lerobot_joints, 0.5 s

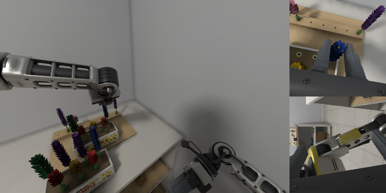R joints 7 43 -22 119 -75 82 -4, 270 -90 51, -30 85 -43, 50 -24 -83, 110. L joints 118 29 -114 101 -111 87 105, 552 189 223, 58 40 -71, 57 -82 0, 23. Torso joints 353. Base. Camera 132 -2 457, 90 -2 -44, -3 -100 0
{"right_j1.pos": 7.0, "right_j2.pos": 43.4, "right_j3.pos": -21.8, "right_j4.pos": 119.2, "right_j5.pos": -74.6, "right_j6.pos": 81.5, "right_j7.pos": -3.7, "right_grip.pos": 100, "left_j1.pos": 118.4, "left_j2.pos": 29.0, "left_j3.pos": -113.9, "left_j4.pos": 100.8, "left_j5.pos": -111.2, "left_j6.pos": 87.1, "left_j7.pos": 105.3, "left_grip.pos": 21, "t1.pos": 353.2, "forward.pos": 0.0, "left.pos": 0.0, "turn_left.pos": 0.0}

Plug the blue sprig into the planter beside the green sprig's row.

{"right_j1.pos": 7.0, "right_j2.pos": 43.4, "right_j3.pos": -21.8, "right_j4.pos": 119.1, "right_j5.pos": -74.6, "right_j6.pos": 81.5, "right_j7.pos": -3.7, "right_grip.pos": 100, "left_j1.pos": 117.0, "left_j2.pos": 29.0, "left_j3.pos": -114.6, "left_j4.pos": 101.3, "left_j5.pos": -112.6, "left_j6.pos": 86.4, "left_j7.pos": 106.6, "left_grip.pos": 0, "t1.pos": 353.2, "forward.pos": -0.2, "left.pos": -0.1, "turn_left.pos": 0.0}
